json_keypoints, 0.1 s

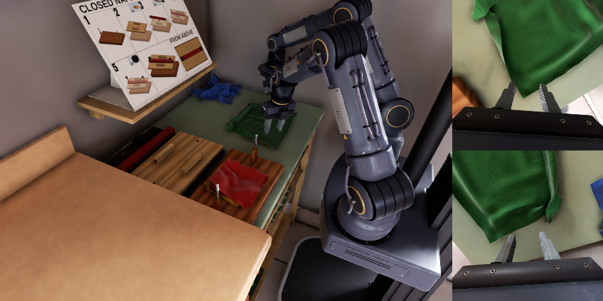R 507 -354 87, 3 -8 -100, 97 -24 4, 44. L 416 -116 68, 12 -10 -99, -64 -77 0, 44. Base. Camera 161 797 680, 35 -71 -61, -89 -45 1
{"right": {"points": [503.9, -344.7, 206.4, 476.1, -346.0, 85.4, 538.3, -361.6, 88.3]}, "left": {"points": [401.2, -104.1, 186.9, 395.3, -140.6, 68.3, 436.1, -91.7, 68.3]}, "base": [0.0, 0.0, 0.000]}

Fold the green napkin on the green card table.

{"right": {"points": [473.0, -345.6, 199.6, 443.1, -342.1, 79.0, 502.4, -366.7, 80.7]}, "left": {"points": [402.8, -103.6, 182.2, 389.4, -135.2, 62.8, 432.8, -88.5, 62.6]}}
